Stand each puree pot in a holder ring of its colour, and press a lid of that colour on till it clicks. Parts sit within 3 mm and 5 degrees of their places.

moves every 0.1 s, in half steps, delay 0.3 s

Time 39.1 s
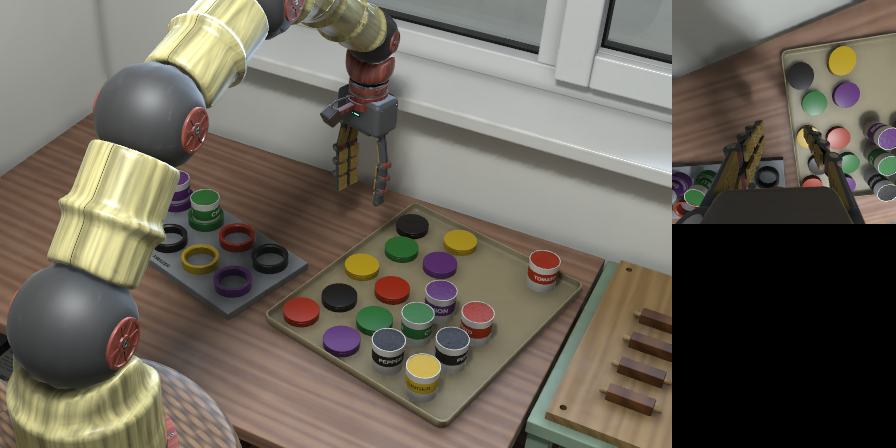C537 R519750603499600500571501429063e478627521

R611500457
R613496458
R613498458
R611500457
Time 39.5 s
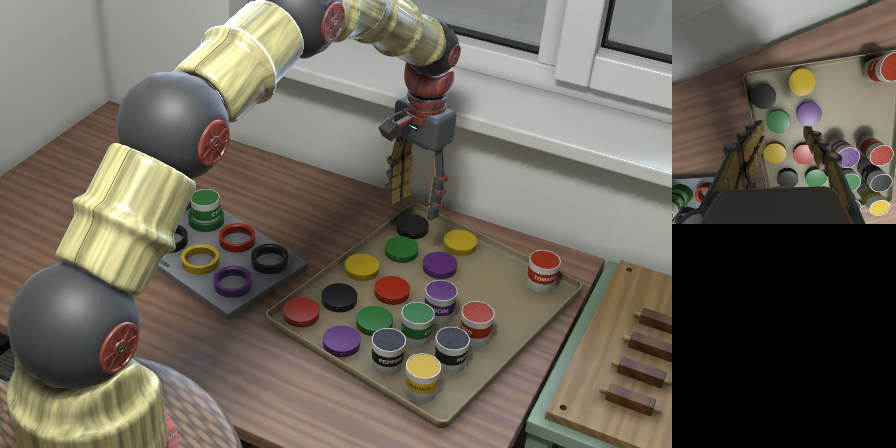C537 R541750594499600500571501429063e489631517

R613502458
R611504457
R608508459
R598514462
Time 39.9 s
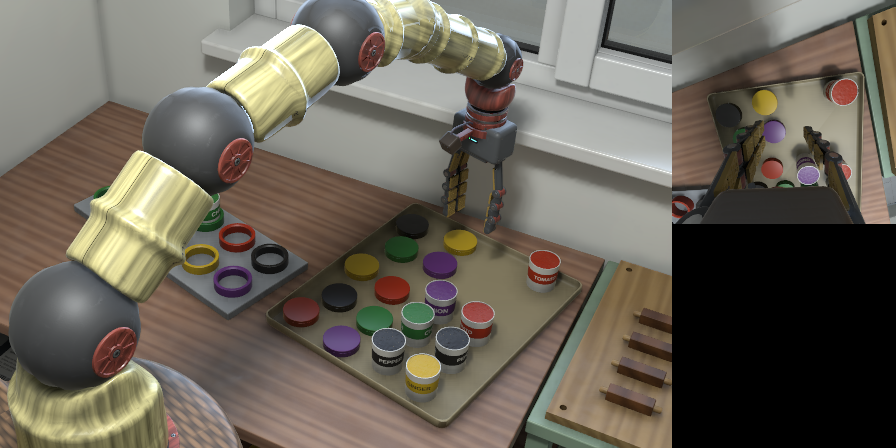C537 R564751586499600500571501429063e501637513

R585518468
R560524475
R537526483
R514520492
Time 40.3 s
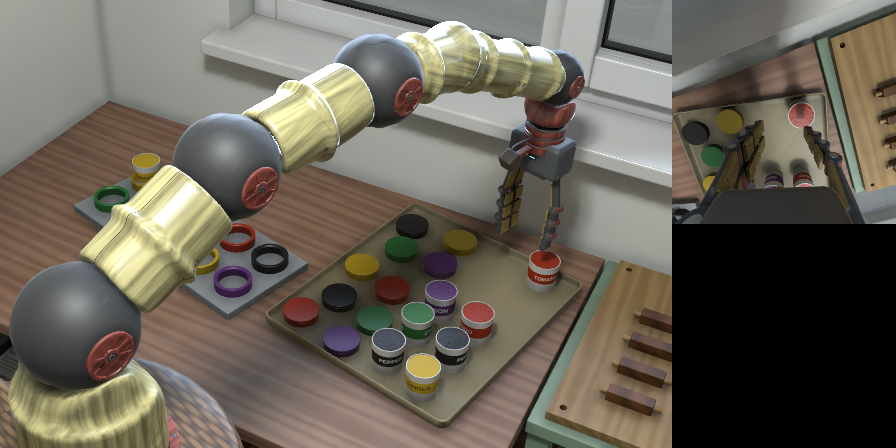C537 R585753579499600500571500429063e513648509

R503510495
R496502495
R496500495
hold
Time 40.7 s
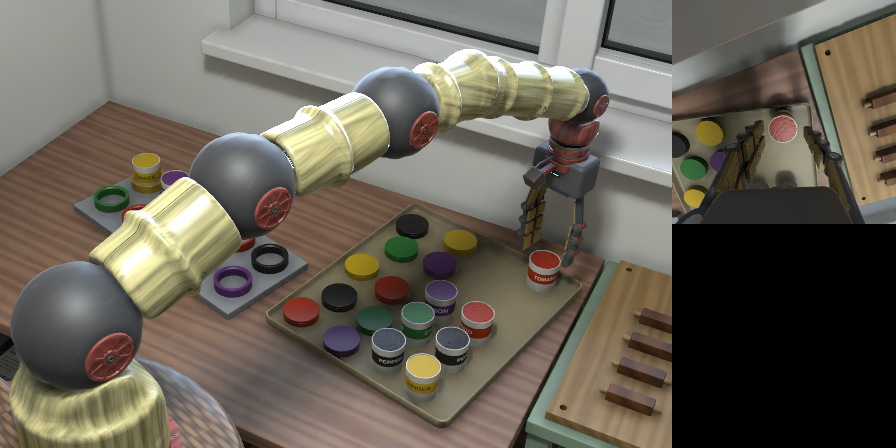C537 R592758576499600500571500429063e518658508

hold
hold
R497504497
R497512497
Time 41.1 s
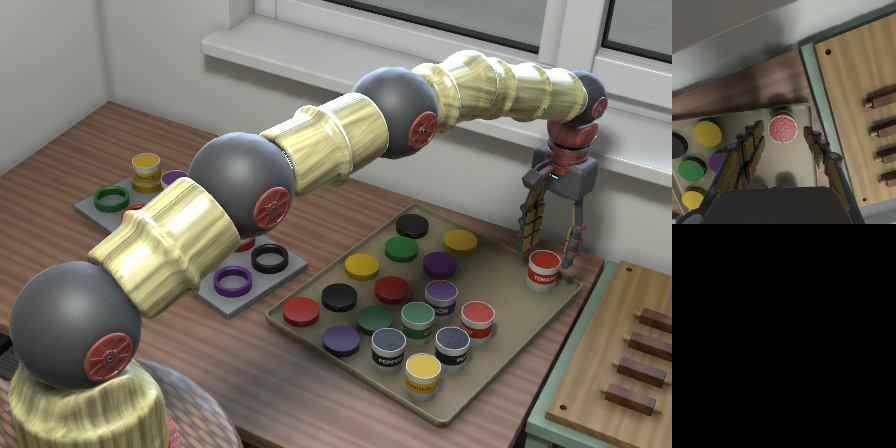C537 R592759576500600500571500429063e518658508

R497524497
R497526497
R496524495
R497514497
R497504497502500499500
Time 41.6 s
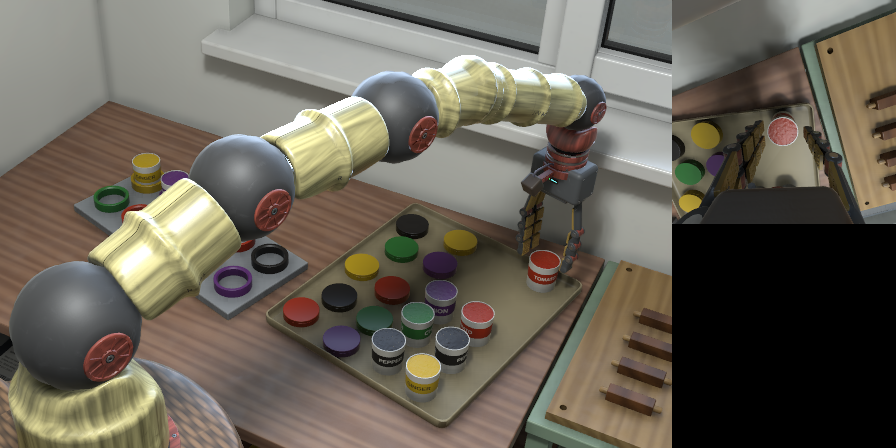C537 R592762576500600500571500429063e518660508

hold
hold
hold
hold
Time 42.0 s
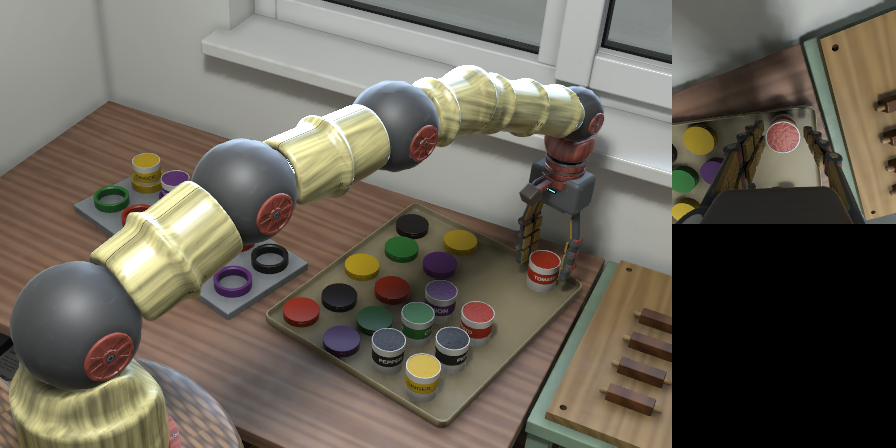C537 R592766576500600500571500429063e518663508

R499496496500500500483
hold
hold
hold
hold
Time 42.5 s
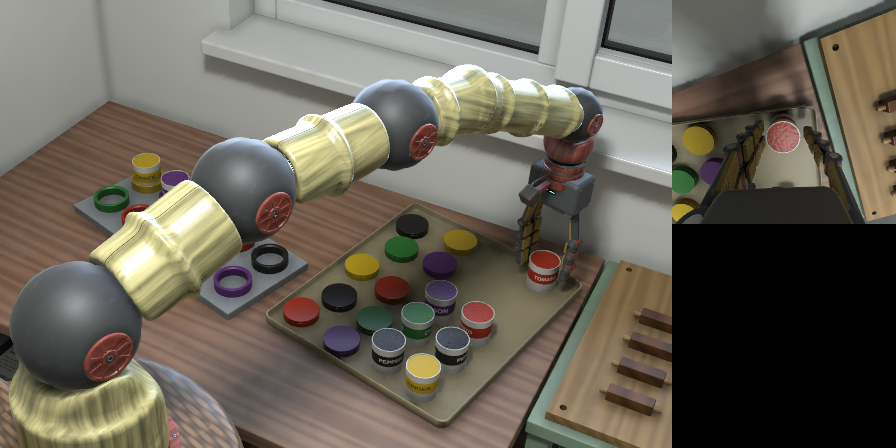C537 R592766576500600500571500429063e518663508

hold
hold
hold
R490488498
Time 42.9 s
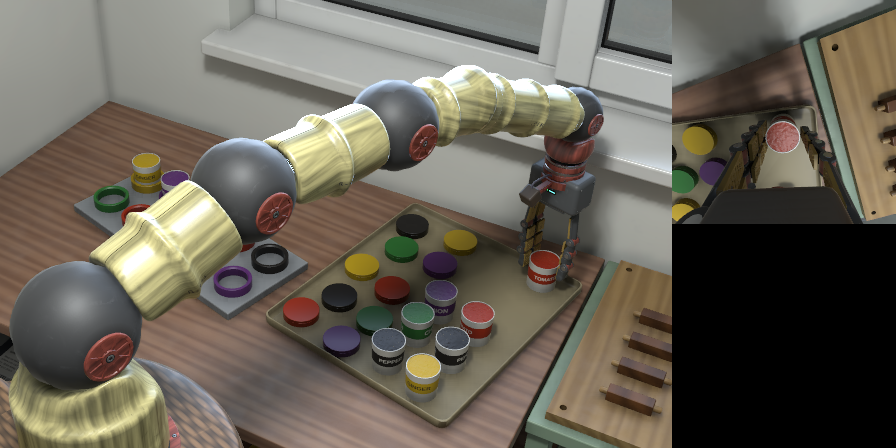C537 R592766576500600500571500429049e518663508

R482474499
R460460504
R431456509500498500500
R403460514500496500500
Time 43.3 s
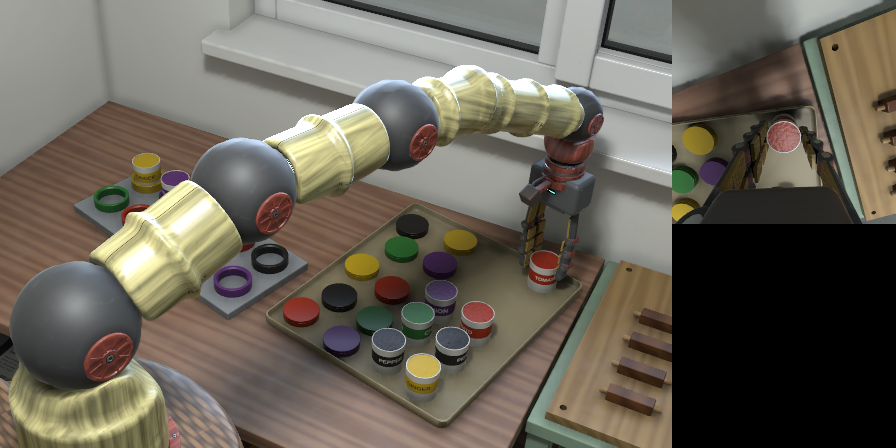C537 R592766576500600500571500429049e518662508

R390466516
R383474517500496500500
R383480520
R381482518500496503500
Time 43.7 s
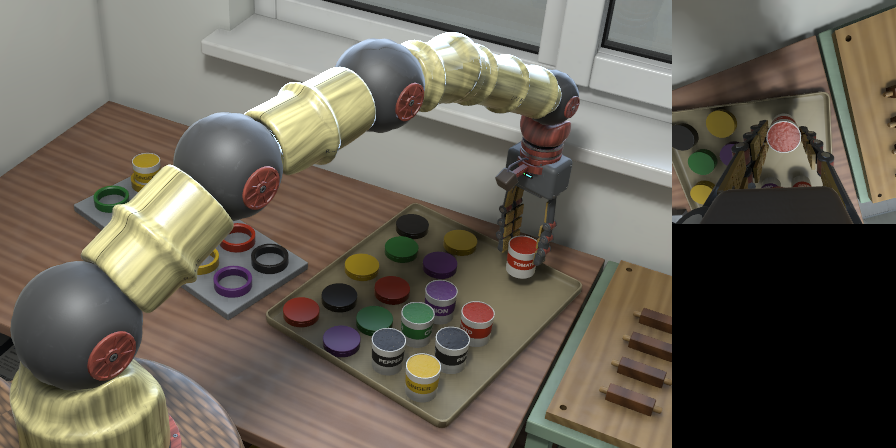C537 R583760578500600500571500430049e511647509

R383484517
R383484517498496501500
R384484519
R381484518500496500500
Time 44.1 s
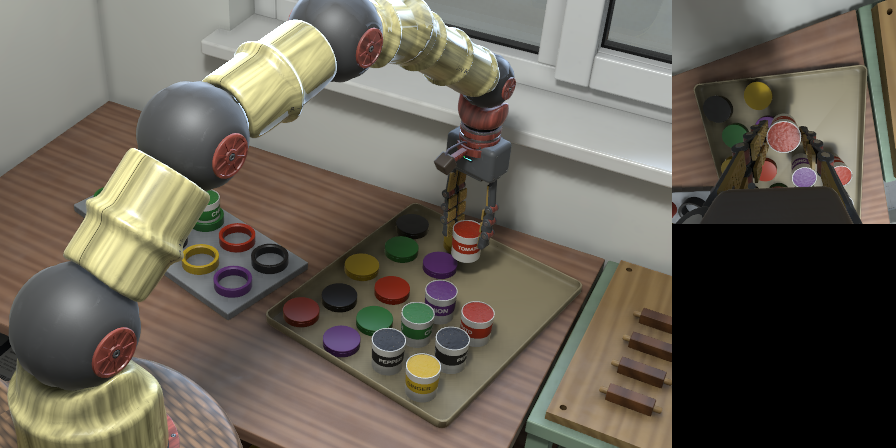C537 R557756583501600500573500432049e499633511

R383484517501496502500
R383486517500496503500
R384484519500496503500
R383486520
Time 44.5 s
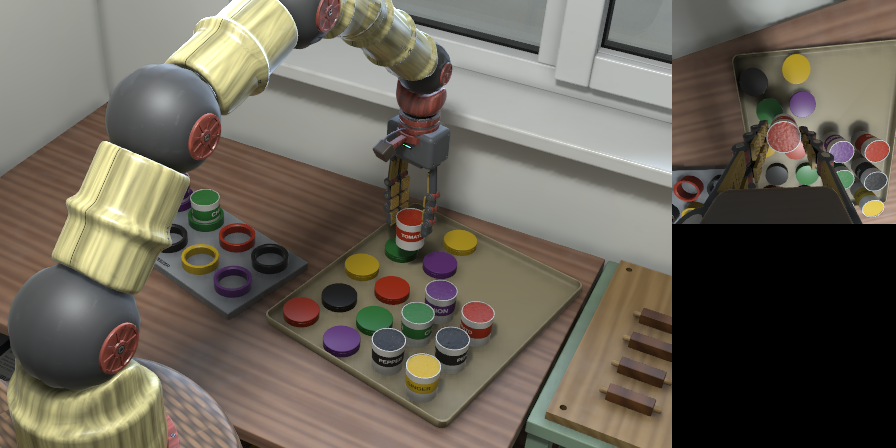C537 R533753588501600500574499433049e486625513

R383484520501496502500
R381484518
R383484517500496500500
R383484517
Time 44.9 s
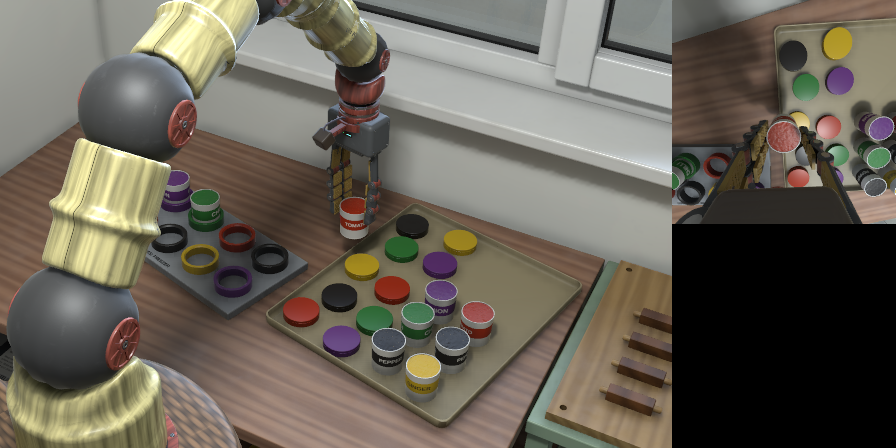C537 R510751592500600500576500435049e474619515

R384486519500496503500
R384484519500496503500
R384486519
R383484520500496500500
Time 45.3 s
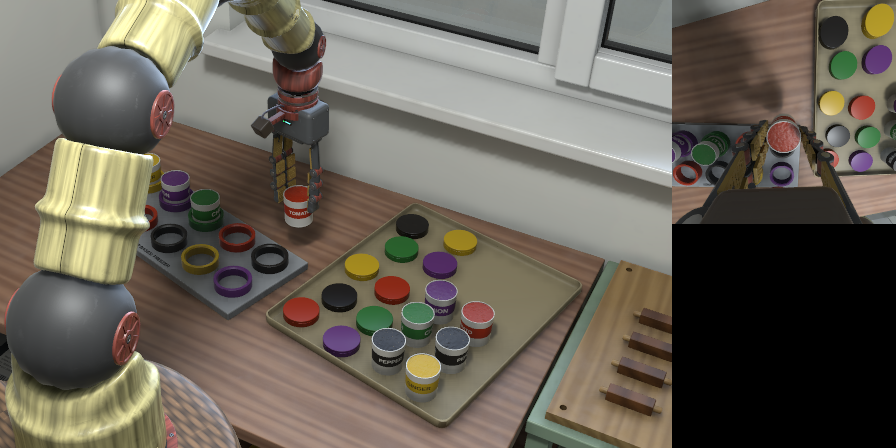C537 R486749597501600500578499437049e461615517

R381486518
R383486517501496502500
R384490519501496502500
R384494519
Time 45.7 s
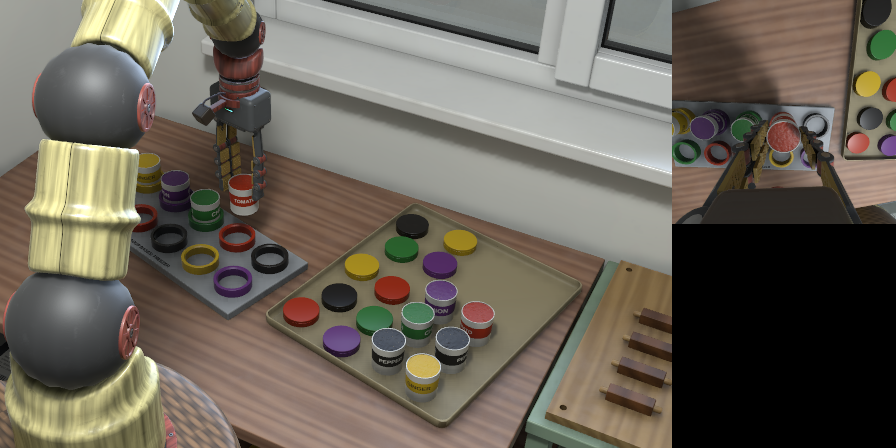C537 R463747601501600500579499439049e450614519

R383502520501496502500
R393514517
R408528513
R435536509
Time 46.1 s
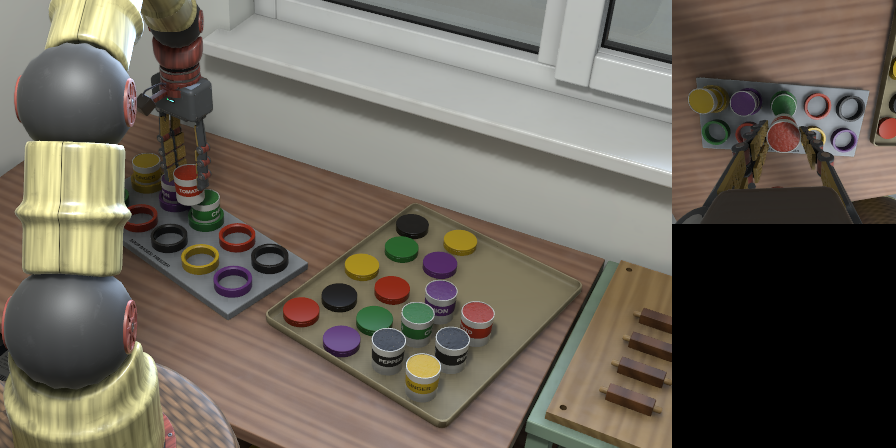C537 R442746605501600500581499441049e438615521

R463540504501498502500
R484532500
R497520497
R500506497
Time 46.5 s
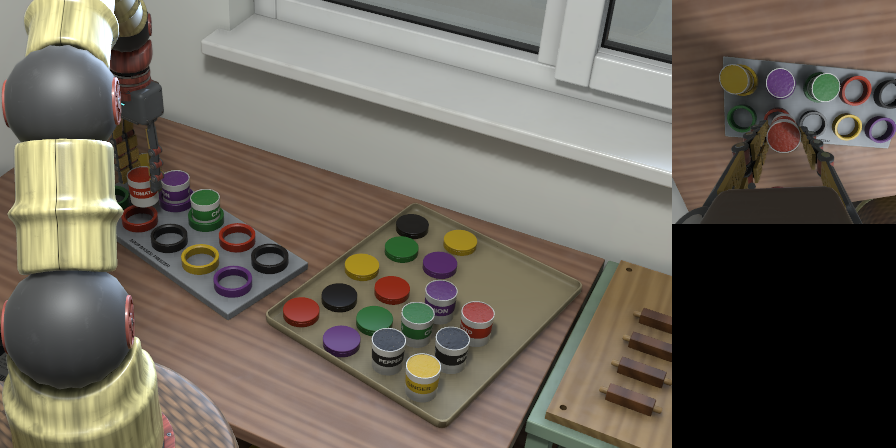C537 R420751610501600500581499442049e428621524

R500500497
hold
hold
hold
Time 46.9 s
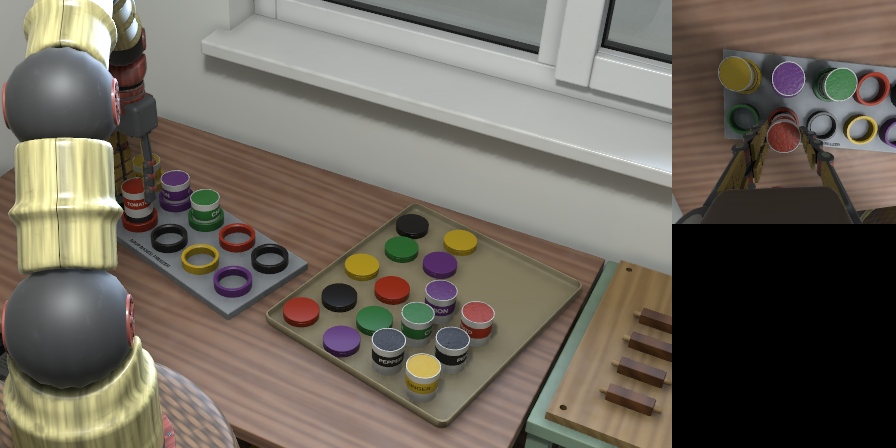C537 R418757610500600500582500443049e427624526

R500502497
R500510497
R500520497
R499522498
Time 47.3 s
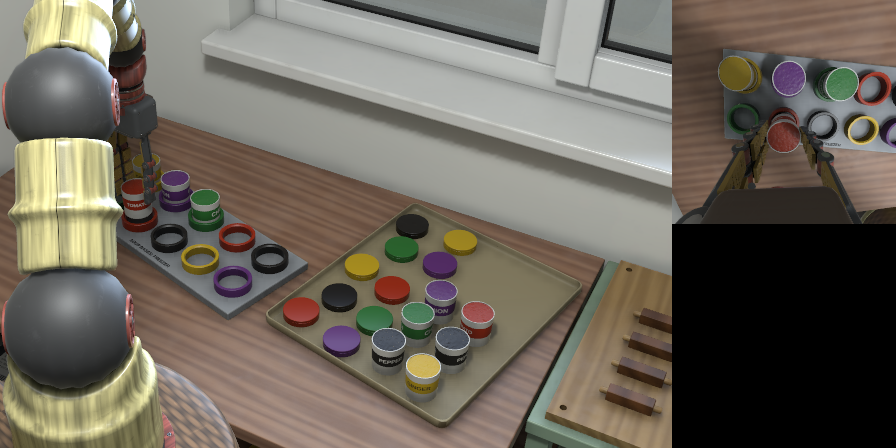C537 R418757610500600500582500443049e427624526

R499520498
R500514497
R500506497
hold
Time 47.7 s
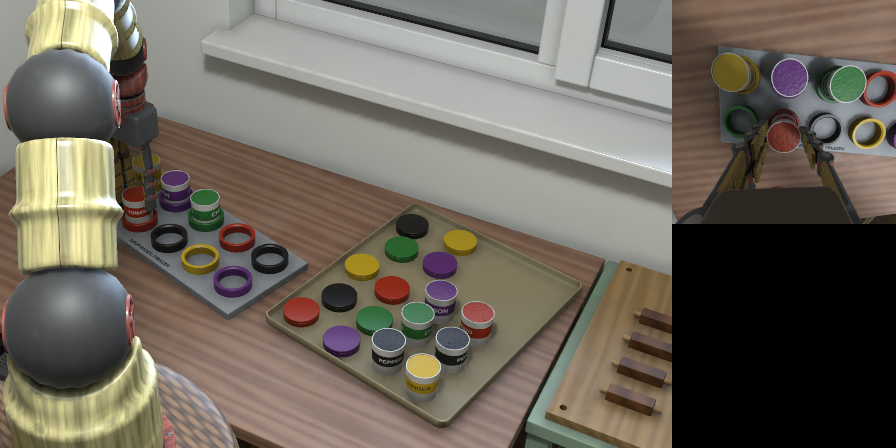C537 R418762610500600500582500443049e427627528

hold
R500496497
hold
hold
hold
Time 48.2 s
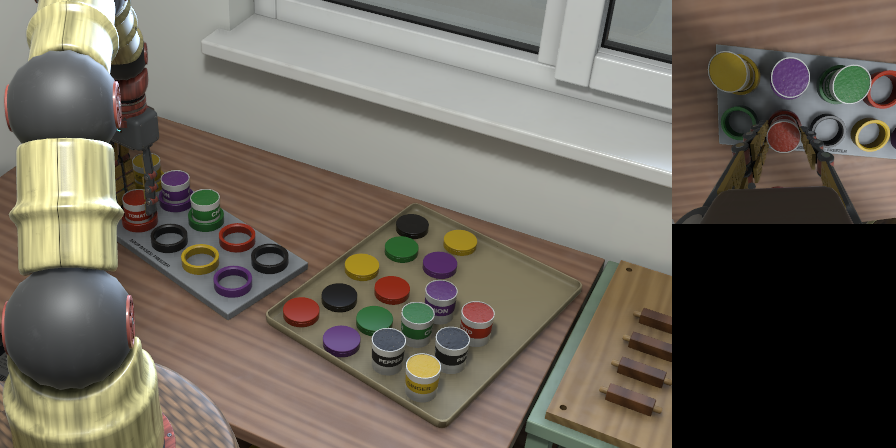C537 R418763611500600500582500443049e427628528

hold
hold
hold
hold
R500496497500500500514
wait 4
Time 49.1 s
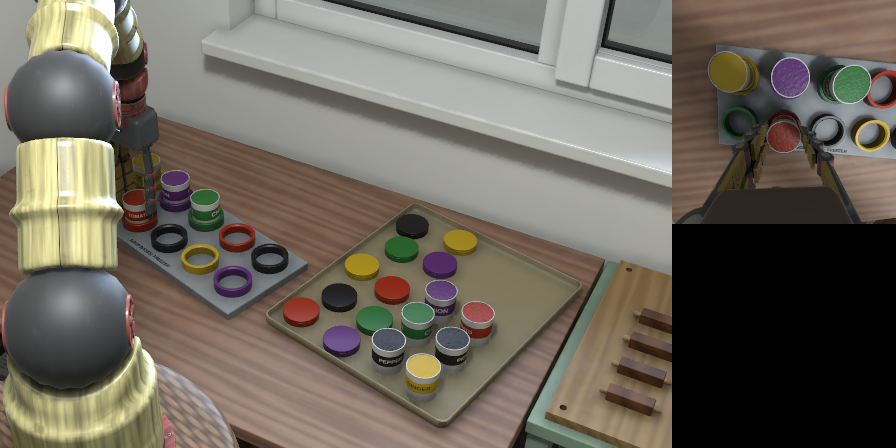C537 R418763611500600500582500443049e427628528

hold
R500492497
R499478496
R504460492
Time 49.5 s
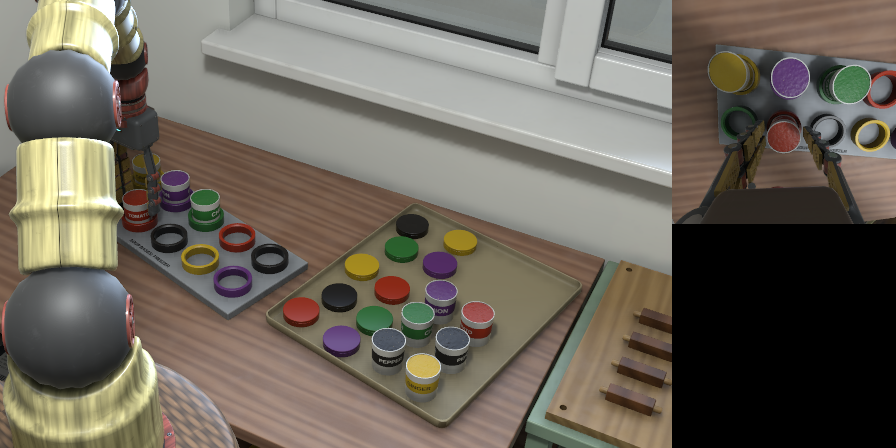C537 R418763611500600500582500443063e427628528

R521442481500498500500
R544436465500496500500
R568444448500492500500
R583462434500488500500
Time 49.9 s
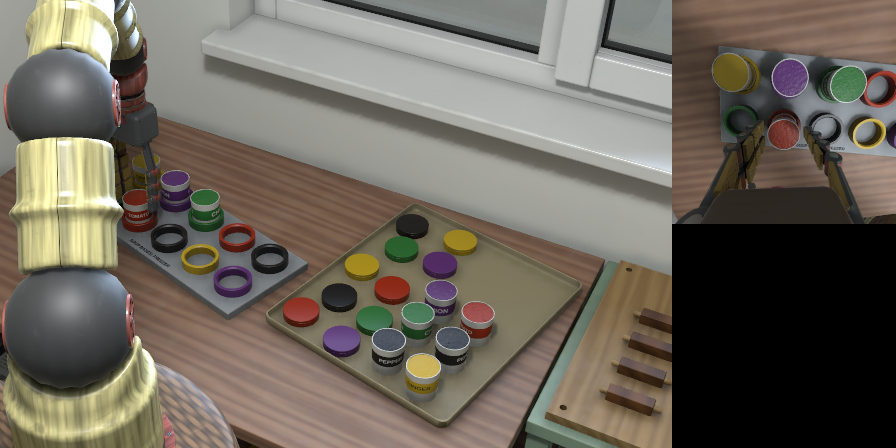C537 R418760610500600500582500443063e427626527

R592480426498486501500
R592488426498486501500
R594496425499488498500
R595496426499488498500
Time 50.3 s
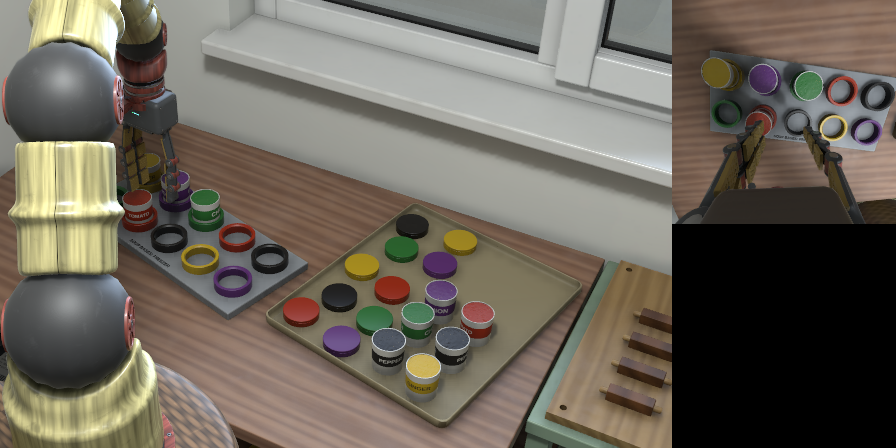C537 R430750601500600501585501447063e433614519

R594498425499486498500
R595498426499486498500
R594500425499486498500
R595498426499486498500
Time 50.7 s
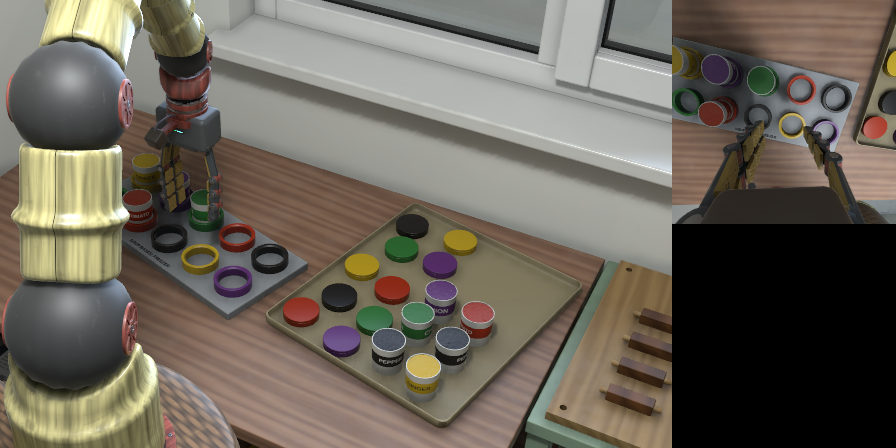C537 R448749586499600501589501455063e443607511

R593498428499488498500
R594500425499488498500
R592500426499486498500
R594498425499486498500
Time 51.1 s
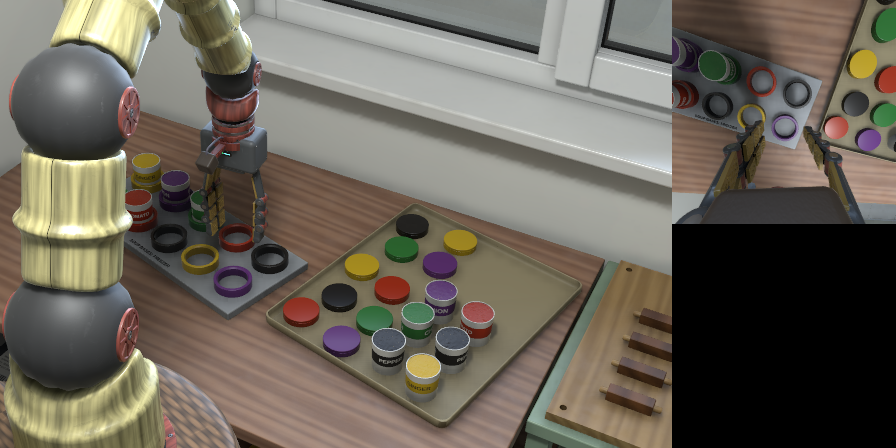C537 R467750572499600501593501464063e452602503

R595498426499486498500
R595498426500488500500
R593500428500488500500
R593504428499488498500
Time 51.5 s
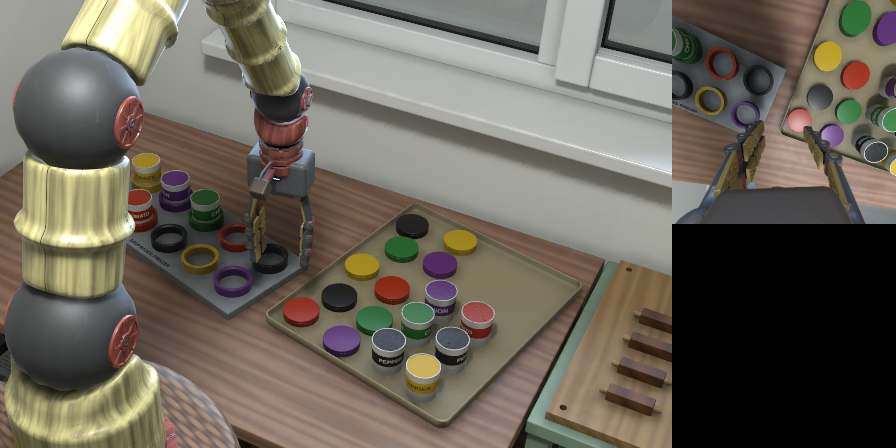C537 R483750559499600500596501472063e462599496

R593506428500486497500
R592510429500486497500
R584514435499488498500
R569520445499490498500
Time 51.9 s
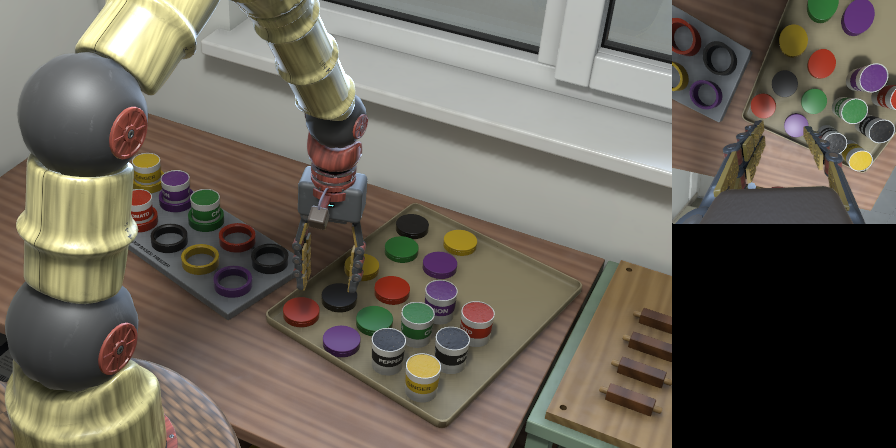C537 R504751543499600500598501481063e471598489

R548524461
R530526476
R514520489
R505512496
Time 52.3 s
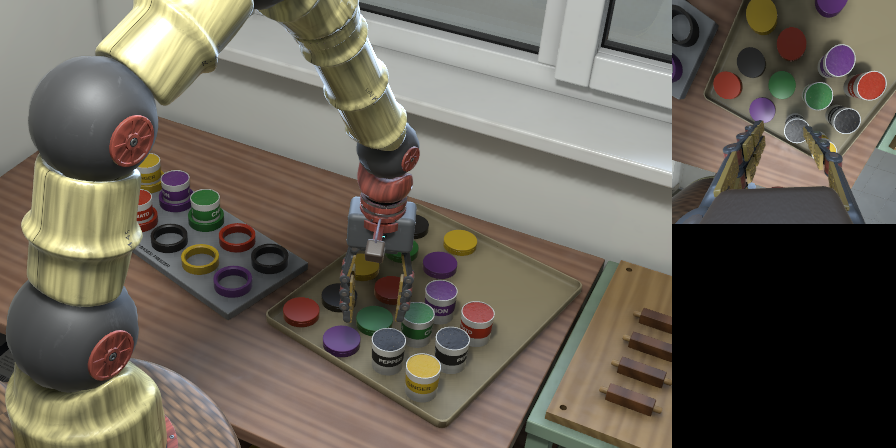C537 R521754530499600500599501490063e481600484

R499504498
hold
hold
hold
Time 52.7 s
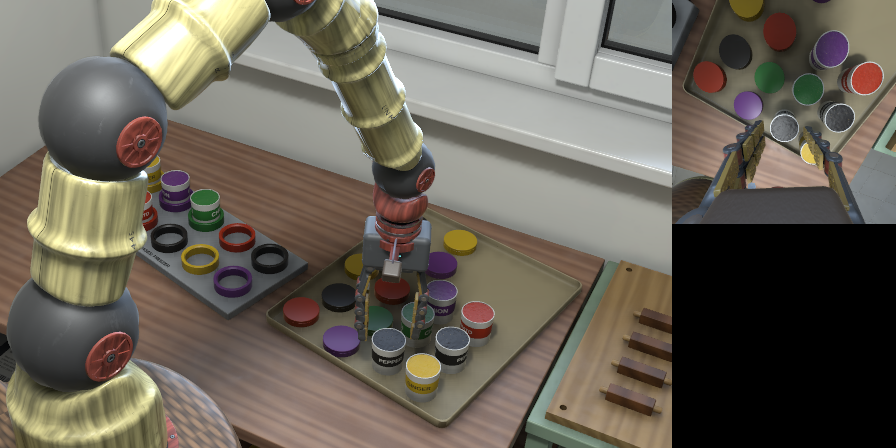C537 R525759527500600500600500491063e484603484

hold
hold
R499498498
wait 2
R500500497
R502506499
R502514499
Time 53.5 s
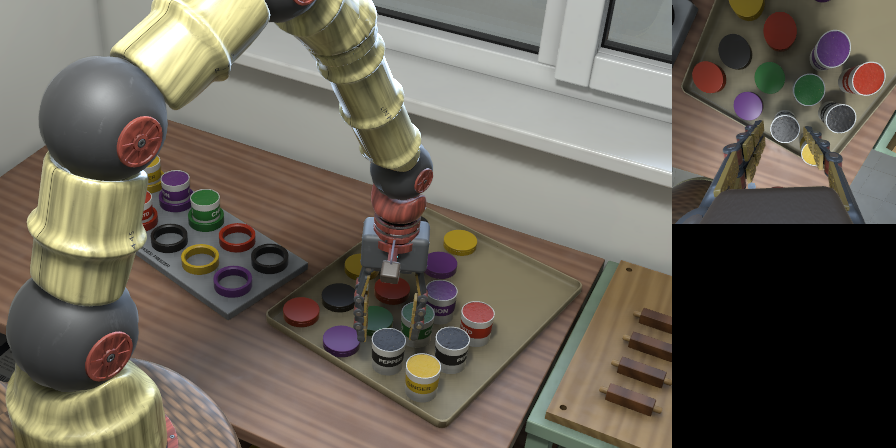C537 R525759527500600500600500491063e484603484

R500522497
R500528497
R500524497
R500516497
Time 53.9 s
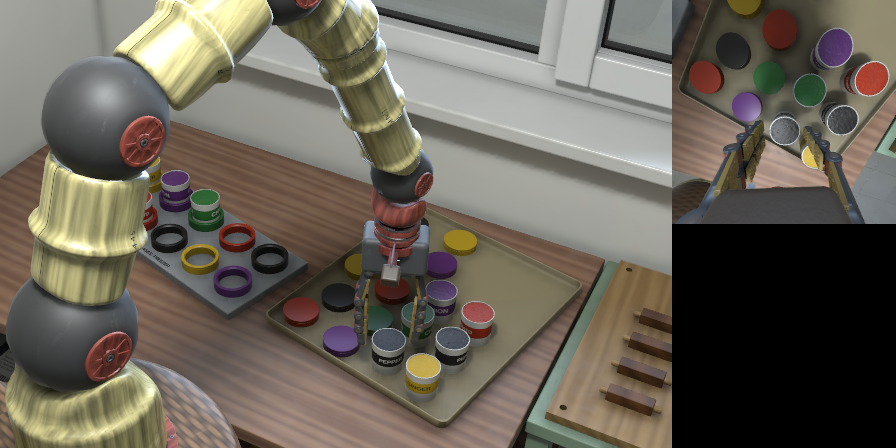C537 R525762527500600500600500491063e485605485

R500506497
hold
hold
hold
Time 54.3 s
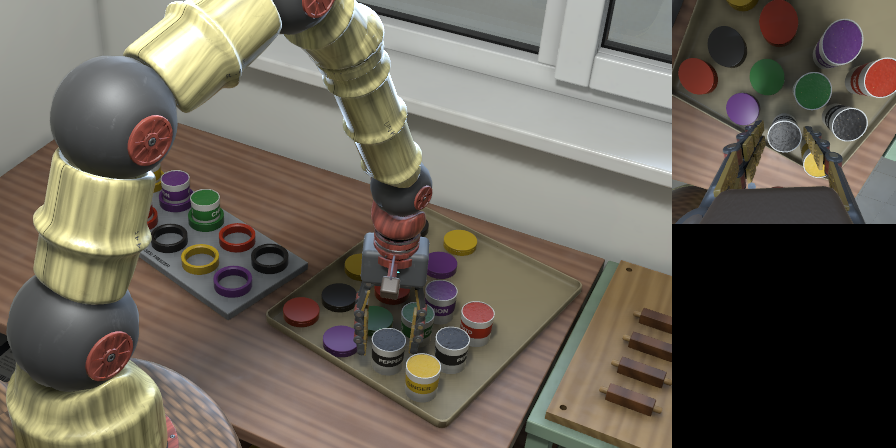C537 R525766527500600500600500491063e487608487

R499496498500498500483
hold
R500496497500500500500
hold
hold
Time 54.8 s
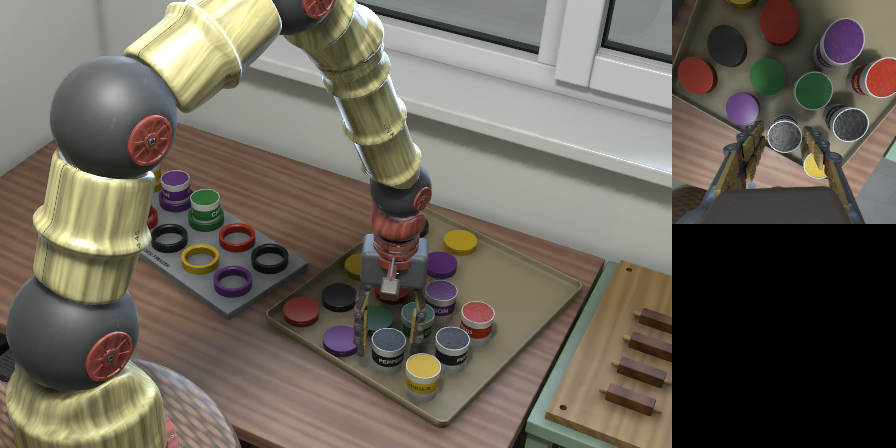C537 R525767527500600500600500491063e487608487

hold
hold
R499498498
hold
hold
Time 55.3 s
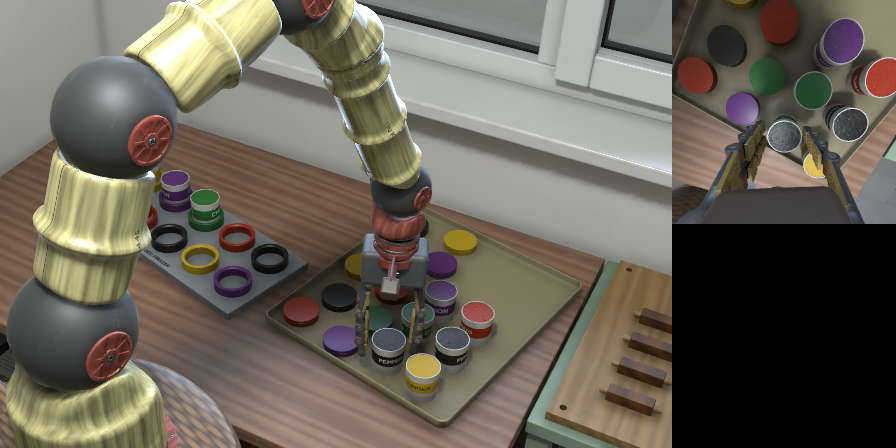C537 R525766527500600500600500491056e487608487

R497488500
R494472502
R480452513
R458442528
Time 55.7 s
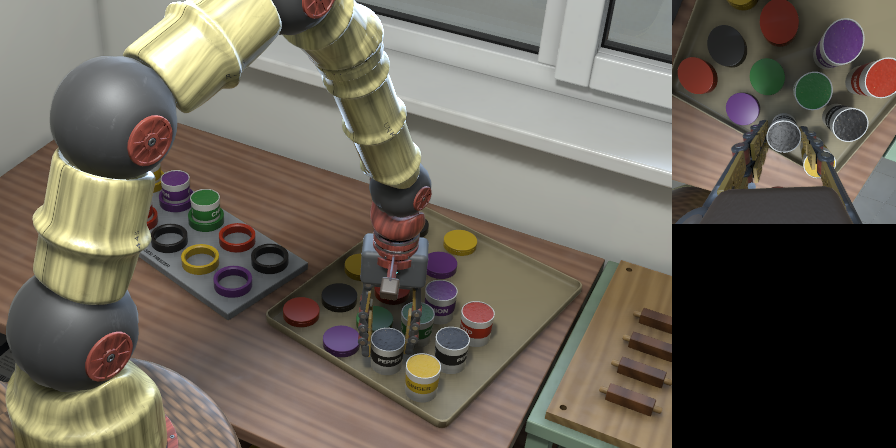C537 R525766527500600500600500491049e487608487

R435444544500498500500
R420454557
R410468564500496500500
R406478568
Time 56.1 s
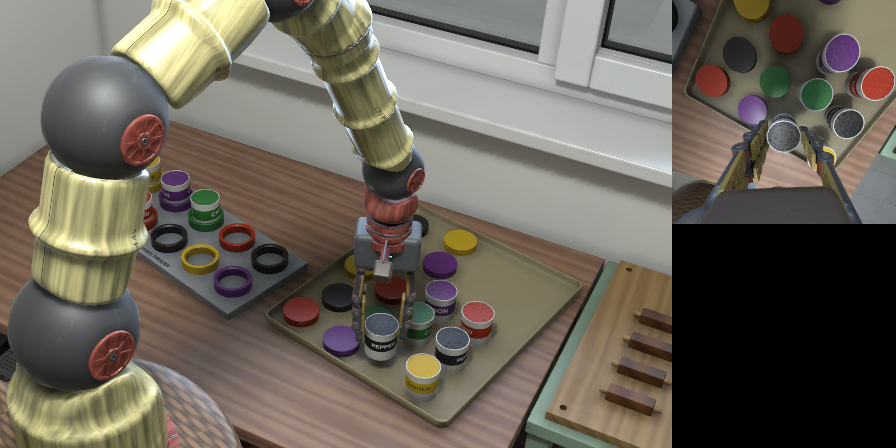C537 R521759530500600500600500491049e482603486

R406484568501496502500
R406488568
R404492566
R404494566501498502500
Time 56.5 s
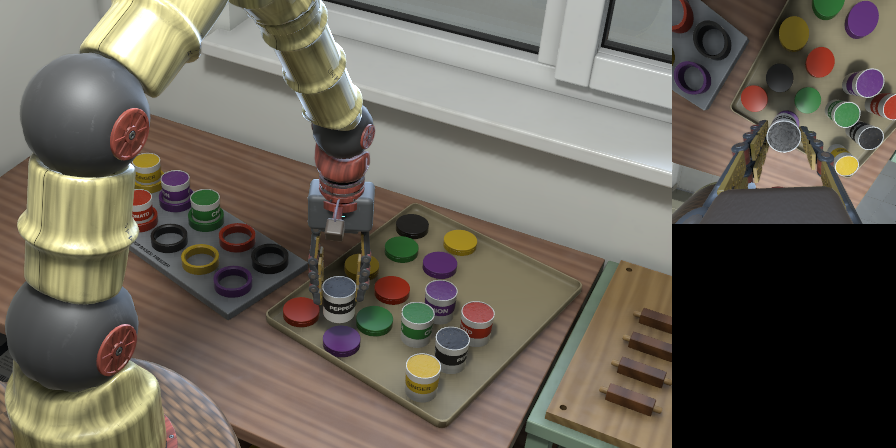C537 R504753543501600499600499493049e471599490

R404494566501496502500
R406492568
R406492568501498502500
R404492569501498502500
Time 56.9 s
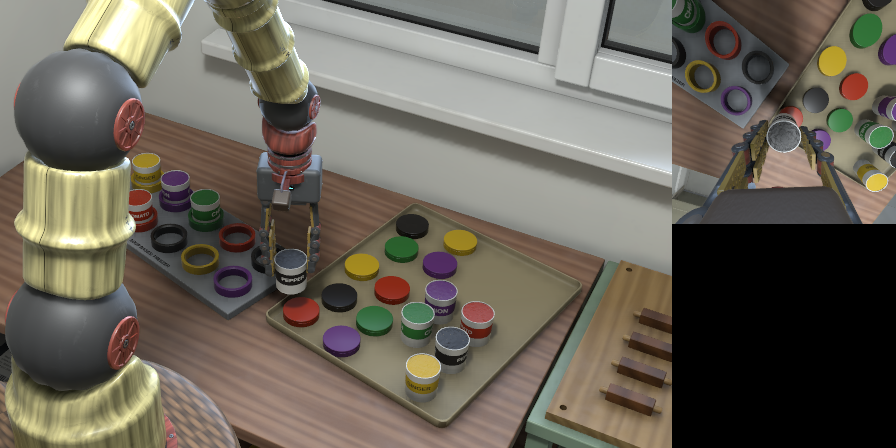C537 R485751557501600500600499494049e461600496

R404494569501496502500
R406496568
R406498568501496502500
R406500568
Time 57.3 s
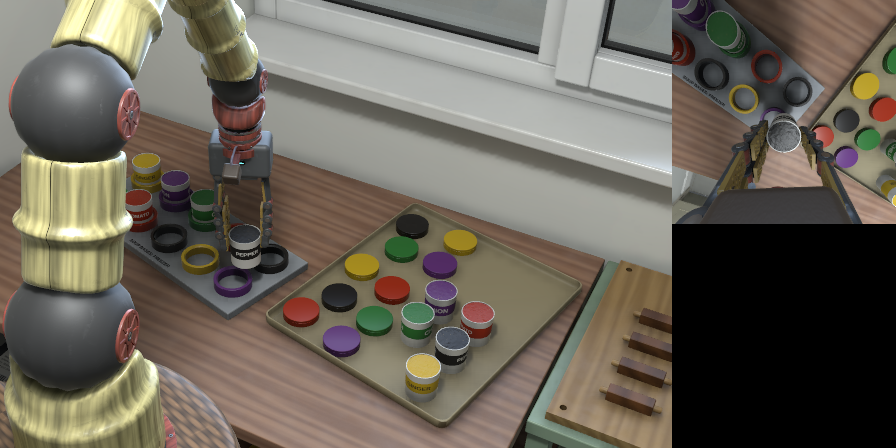C537 R466750571501600499600499496049e451603504

R410504564
R420510557501498502500
R437518543
R458522528
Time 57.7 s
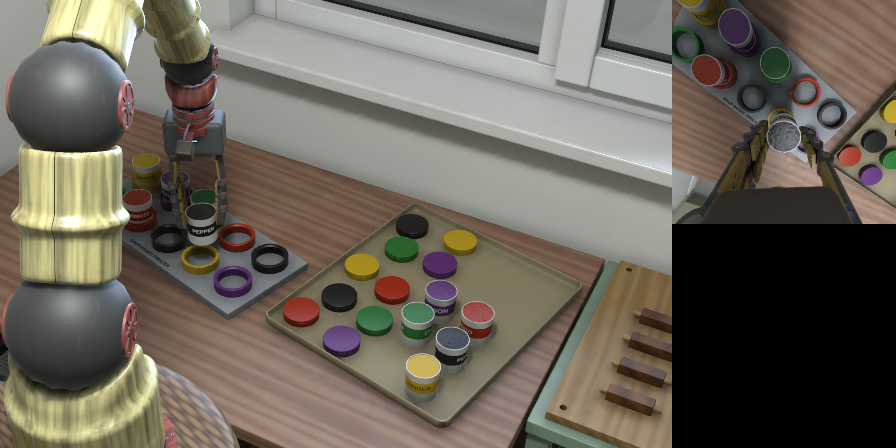C537 R447751586501600499600499499049e442608511

R479522512
R493516503
R499508498
hold
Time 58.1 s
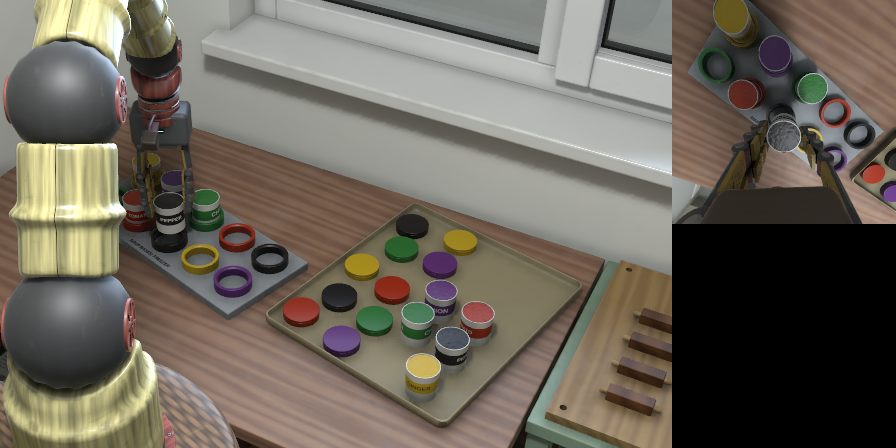C537 R433754596500600499600500500049e435614518

hold
hold
R500504497
R500512497501500502500
